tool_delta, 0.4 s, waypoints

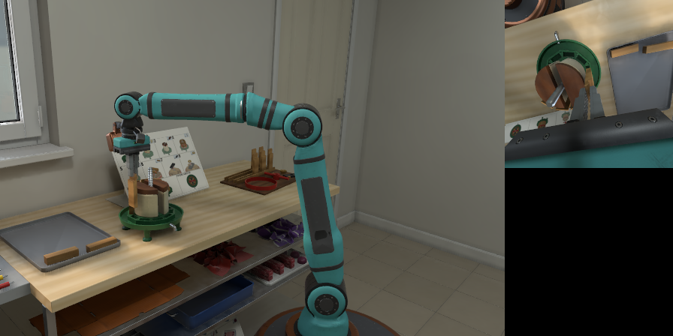R -382 444 1413, -1 100 -1, -69 -1 -73, 6. Base. Camera 671, 1 28 96, 100 -4 0

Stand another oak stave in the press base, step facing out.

R501499531500500499501 B500500500
